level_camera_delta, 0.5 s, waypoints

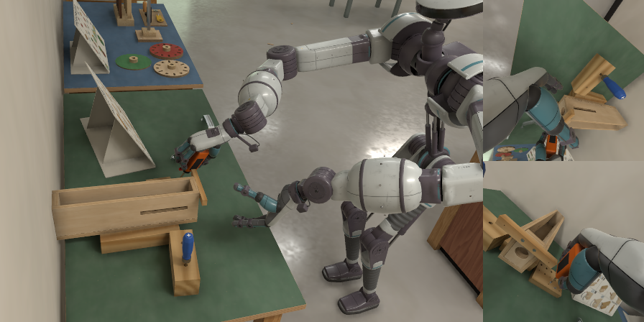R -48 908 1169, -33 94 10, -89 -28 -36, 36, tips 14 30 152, 30 84 155, 6 88 154. L 104 882 963, -97 8 22, -10 -99 -5, 119, tips 21 13 152, 30 -130 153, 6 -130 154. Base. Camera 1888, 8 60 80, 99 -13 0

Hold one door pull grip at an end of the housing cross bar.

R496434512500484500485t506537488i499475491m500486496 L546529470518495508480t500484502i500511501m500512501 B500499500
